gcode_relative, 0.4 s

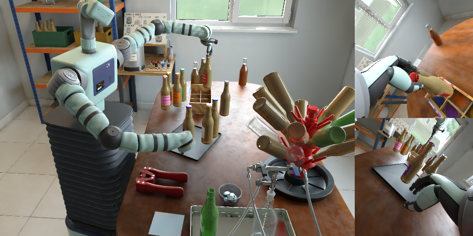R 508 -40 97, -20 24 -95, 4 97 23, 30, tips 12 18 104, 20 61 105, 5 61 106. L 428 727 307, 0 -1 -100, 0 -100 1, 20, tips 13 -21 105, 21 -53 105, 6 -55 106. Base. Camera 845 -1116 899, -28 82 -49, 95 32 0

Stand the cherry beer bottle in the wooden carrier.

T1 G91 G1 X0.0 Y0.0 Z0.0 A0.0 B0.0 C0.0 S30.3
T2 G91 G1 X-1.9 Y19.4 Z-0.1 A0.2 B0.0 C2.5 S5.7
